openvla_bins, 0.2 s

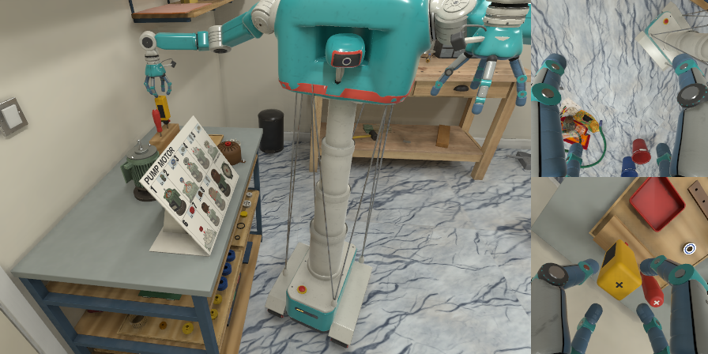R -473 -380 1388, 2 82 57, -12 56 -82, 59, tips 0 -37 124, 36 0 123, 0 36 123, -36 0 123. L 416 -161 612, 3 83 56, -89 -24 40, 126, tips 0 73 123, 73 0 123, 0 -73 123, -73 0 123. Base. Camera 1528, -3 -83 -56

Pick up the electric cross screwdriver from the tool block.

128 146 140 128 128 128 122 128 128 128 128 128 128 128 128 128 128 128 128 128 128 128 128 128 128 255 128 128 128 128 128 128 128 128 128 128 128 128 128 128 128
